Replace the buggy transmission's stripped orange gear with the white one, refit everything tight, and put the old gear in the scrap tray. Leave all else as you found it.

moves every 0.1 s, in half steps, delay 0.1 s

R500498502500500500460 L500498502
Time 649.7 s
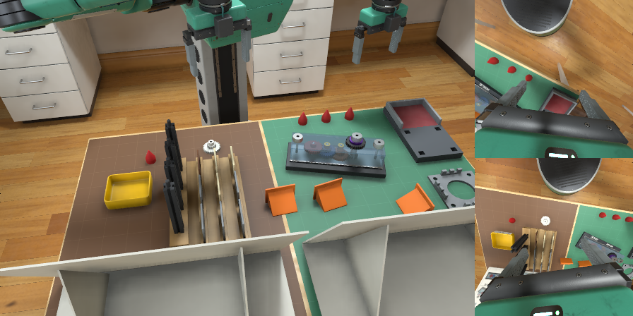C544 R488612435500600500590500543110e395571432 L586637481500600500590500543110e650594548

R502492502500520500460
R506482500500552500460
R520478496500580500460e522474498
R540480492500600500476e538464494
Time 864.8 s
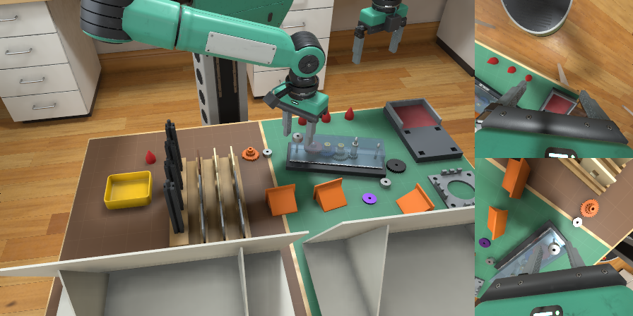C544 R530655423500600500416500554048e441572421 L586637481500600500590500543110e650594548

R498498502500384500500
R498498500498384500500
R498500502500384500500e502510498
R498500502500382500500
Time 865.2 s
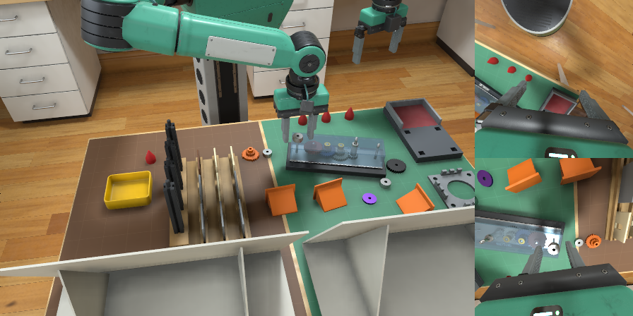C544 R530655423500600500403500474048e440576420 L586637481500600500590500543110e650594548

R498498502500384500500
R498498502500384500500
R498498500500384500500
R498500500500382500500e500510498
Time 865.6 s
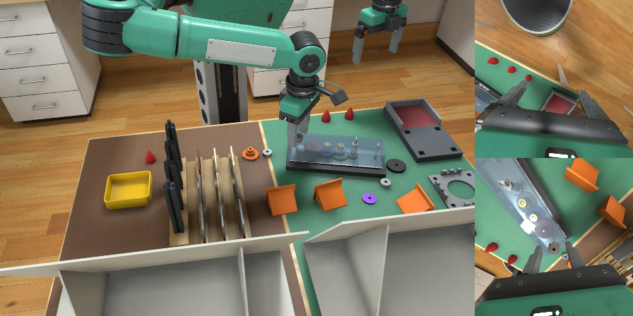C544 R530654424500600500455499411048e440578419 L586637481500600500590500543110e650594548

R498498500500384500500
R498498502500384500500
R498498502502384500500
R498498502502384500500
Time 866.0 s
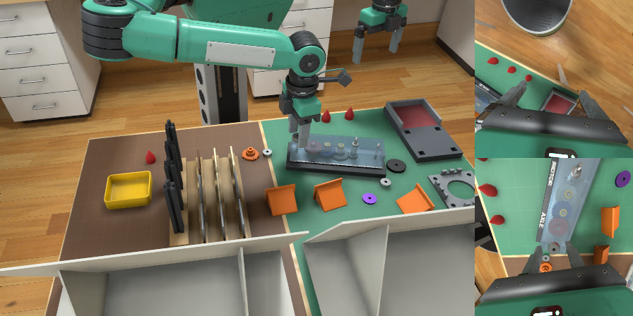C544 R530655423500600499536499407048e439580419 L586637481500600500590500543110e650594548

R500498500500384500500e500512498
R498500502500384500500
R498498502500384500500e504504500
R498498502500384500500
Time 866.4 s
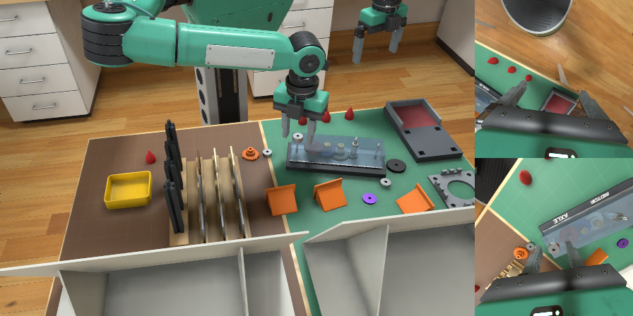C544 R530655423500600500593500464048e439583419 L586637481500600500590500543110e650594548

R500498502500382500500
R498498502500382500500
R498500500500384500500
R498498500500384500500e500508498
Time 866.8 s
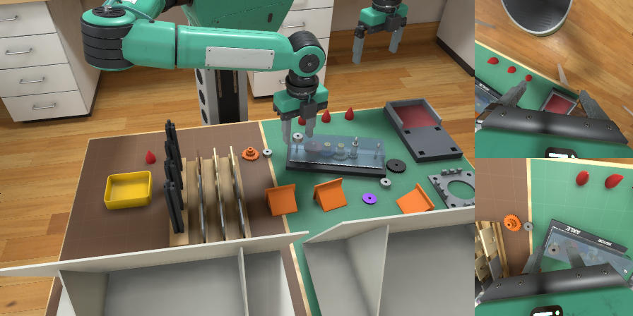C544 R530655423500600499589500546048e438585418 L586637481500600500590500543110e650595548

R498498500500384500500
R498498502500392500460
R498502502500436500460
R500498500500490500460
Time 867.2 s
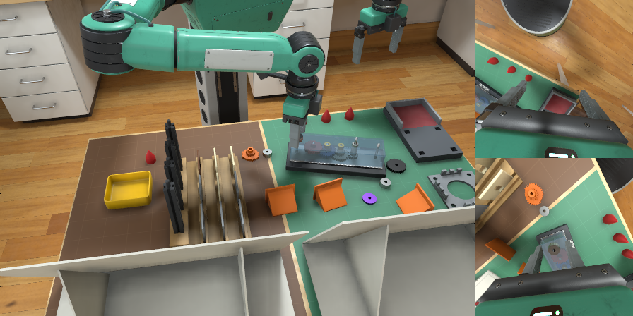C544 R530655423500600500531500595036e438586418 L586637481500600500590500543110e650594548

R500498502500550500475e506490502
R498498500500592500500
R498498500500614500500
R498498500500616500500
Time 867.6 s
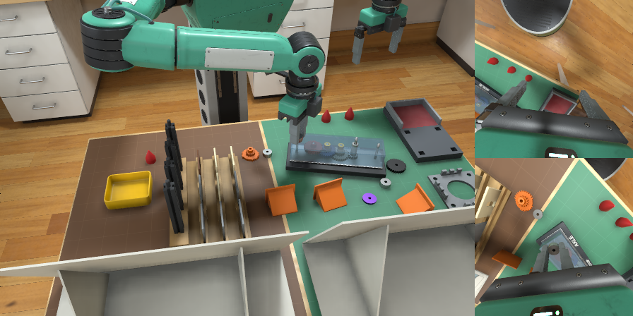C544 R530655423500600500567500574021e438585418 L586637481500600500590500543110e650595548

R498498500500616500500
R498498500500618500500e504492500
R498498500500616500500
R498498500500616500500
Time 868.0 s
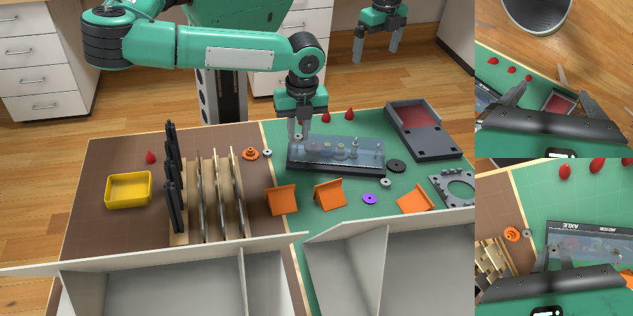C544 R530655424501600500600499500021e438584418 L586636481500600500590500543110e650594548

R498498500500616500500e506490502
R498498500500618500500
R498498500500618500500
R498498500500616500500
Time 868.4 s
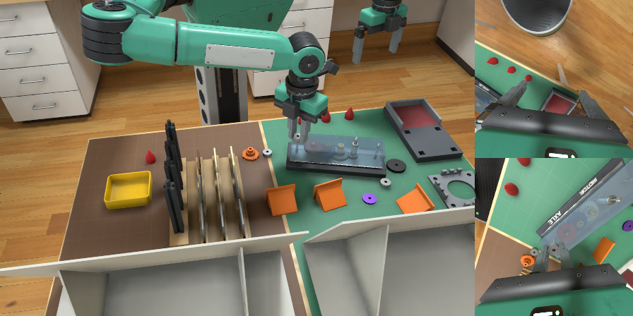C544 R531655423501600500567499426021e439582419 L586637481500600500590500543110e650594548

R496498500500616500500e506488502
R496498500500616500500
R496498500500616500500
R496498502500616500500
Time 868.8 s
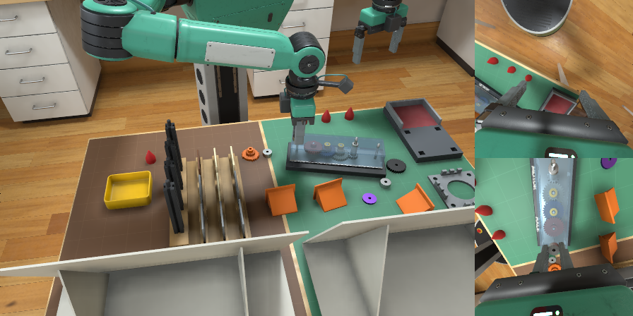C544 R531655423501600500490500401021e439580419 L586637481500600500590500543110e650594548

R496498502500618500500e508488502
R496498502500616500500
R498498502500616500500
R498498502500616500500e506488502
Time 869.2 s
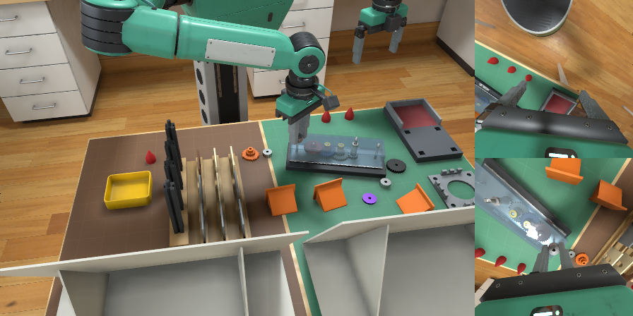C544 R531655423501600499419500441021e440578419 L586637481500600500590500543110e650594548

R498498502500616500500
R498498502500618500500
R498498502500618500500e508484504
R498498502500616500500
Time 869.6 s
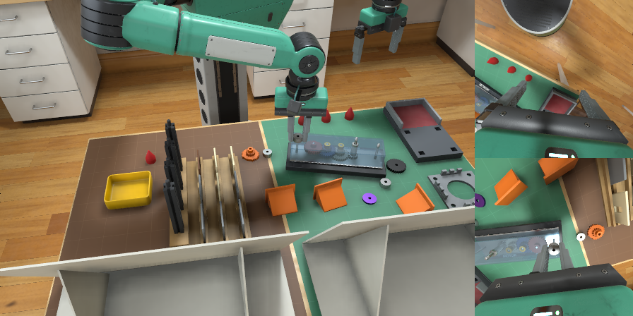C544 R530655423500600499402500521021e440575420 L586637481500600500590500543110e650594548

R498498502500618500500
R498498502500610500500
R498498502500570500500
R498498502500528500500
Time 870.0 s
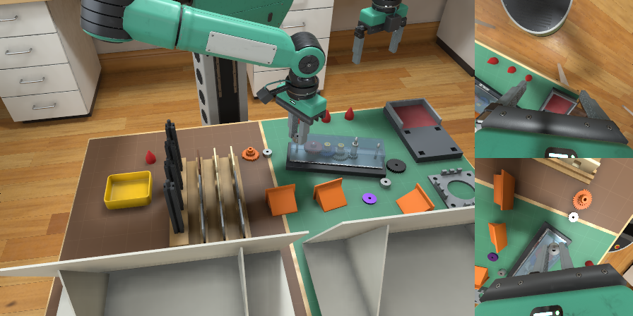C544 R530655423500600499446500584021e441572421 L586637481500600500590500543110e650594548

hold
hold
R498498502500494500527
R498498502500482500500
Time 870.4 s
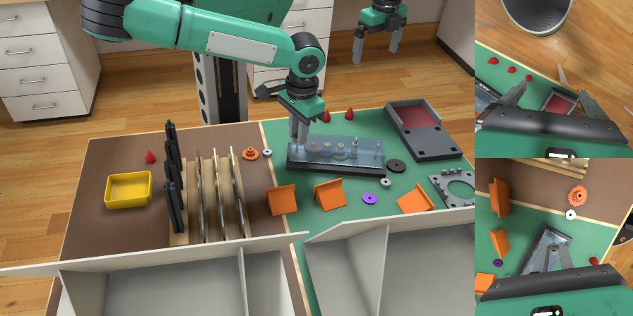C544 R530655423500600500450500587021e441571421 L586637481500600500590500543110e650594548

R498498502500448500500e500506498
R498498500500414500500
R498498500500396500500
R498498500500392500500
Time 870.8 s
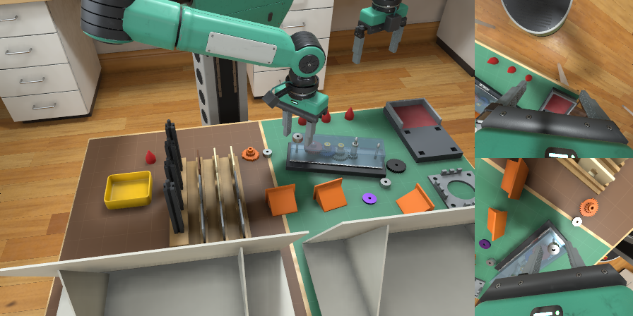C544 R530655423500600500418500557048e441572421 L586636481500600500590500543110e650594548

R500498502500392500500e500512498
R498498502500392500500
R498498502500392500500
R498498502500392500500
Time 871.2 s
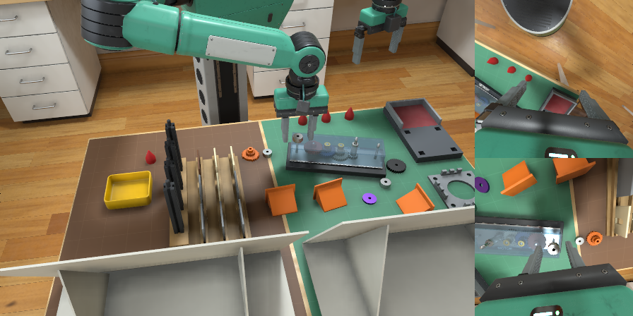C544 R530655423500600500402500483048e440575420 L586637481500600500590500543110e650595548

R498500500500392500500e502510498
R498498500500392500500
R500498502500392500500
R498498502500392500500
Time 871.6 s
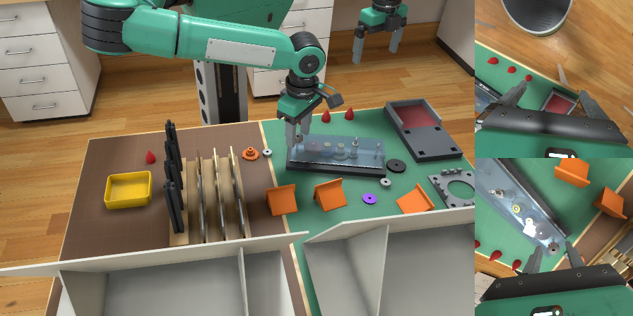C544 R530655423500600499442499419048e440577420 L586637481500600500590500543110e650594548

R498500500500392500500
R498498500500392500500e500510498
R498498502502392500500
R498498502502394500500
